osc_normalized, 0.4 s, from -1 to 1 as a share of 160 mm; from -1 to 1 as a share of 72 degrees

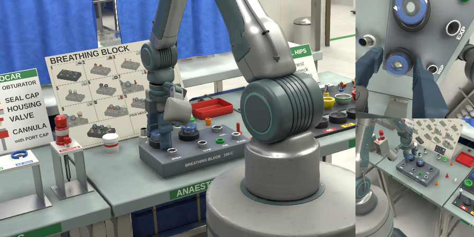R 484 102 64, 0 1 -100, -99 -12 0, 69. Base. Camera -941 559 673, 89 -31 -34, -35 -93 -6

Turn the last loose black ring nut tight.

[0.018, -0.018, -0.001, -0.003, -0.002, 0.095, -0.20, 0.000, 0.000, 0.000]
